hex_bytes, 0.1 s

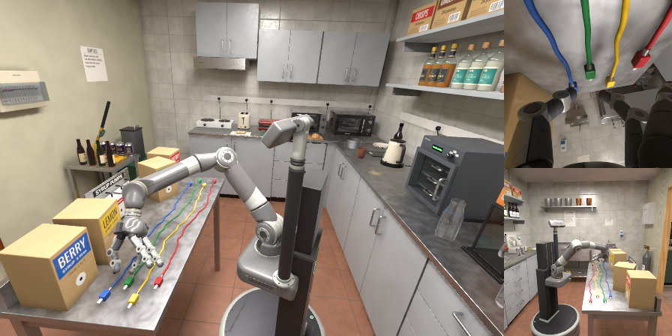R -429 665 655, 3 77 -64, 96 -19 -19, 39, tips 0 -32 176, 30 124 158, 0 30 178, -30 124 157. Base. Camera 736, 2 37 93, 100 -4 0

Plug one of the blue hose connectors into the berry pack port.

7907EE83A7D981876FBDF800800800800800800800800800800800800800800800
